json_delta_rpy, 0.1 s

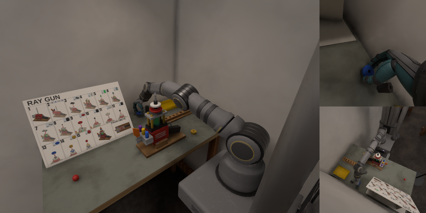R 718 38 34, 2 -2 -100, 96 26 1, 32, tips 12 14 105, 20 58 105, 6 59 105. Base. Camera -79 437 507, 73 -52 -45, -59 -80 -3

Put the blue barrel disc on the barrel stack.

{"arm": {"position": {"x": -10.5, "y": 2.9, "z": 18.6}, "rotation": {"roll": 0.0, "pitch": -0.2, "yaw": 1.0}, "grip": 0.22}}
